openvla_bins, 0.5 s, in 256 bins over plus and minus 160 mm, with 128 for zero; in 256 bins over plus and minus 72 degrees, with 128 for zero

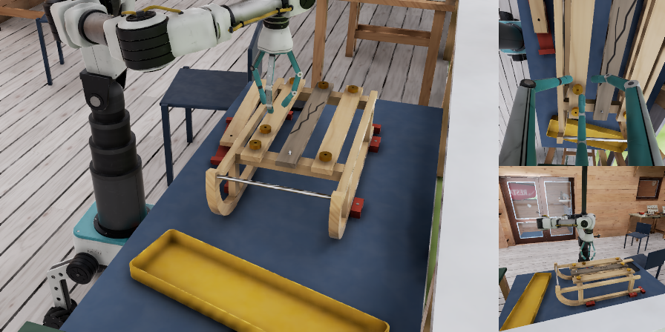R 59 -154 1476, -1 84 54, 73 38 -57, 43, tips 0 -28 199, 24 14 199, -24 14 199. Base. Camera 907, 1 -84 -54

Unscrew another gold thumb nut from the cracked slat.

157 105 165 127 213 183 66 128 127 128 128 128 128 128 128 128 128 128 128
